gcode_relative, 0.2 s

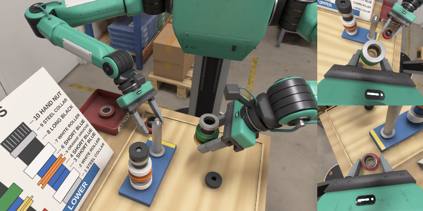R 495 -133 28, 32 59 -74, 88 -47 1, 57. L 594 31 132, -2 -67 -74, -100 1 1, 57. Camera 1002 25 613, -70 -19 -69, -26 96 0

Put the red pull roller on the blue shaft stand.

T1 G91 G1 X0.0 Y0.0 Z0.0 A0.0 B0.0 C0.0 S41.6
T2 G91 G1 X0.0 Y0.0 Z0.0 A0.0 B0.0 C0.0 S45.7
